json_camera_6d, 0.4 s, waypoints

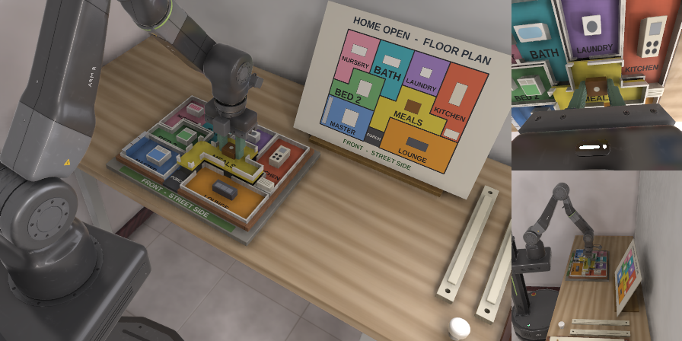R -56 -49 1129, -2 70 72, 83 41 -37, 35. Base. Camera 842, 2 -69 -72
{"arm": {"position": [-0.056, -0.049, 1.129], "rotation": [0.553, -0.590, 0.589, 0.833, 0.407, -0.374], "gripper": 0.035}, "base": [0.000, 0.000, 0.000]}

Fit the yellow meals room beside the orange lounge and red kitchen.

{"arm": {"position": [-0.056, -0.039, 1.141], "rotation": [0.552, -0.590, 0.589, 0.833, 0.407, -0.374], "gripper": 0.029}, "base": [0.000, 0.000, 0.000]}
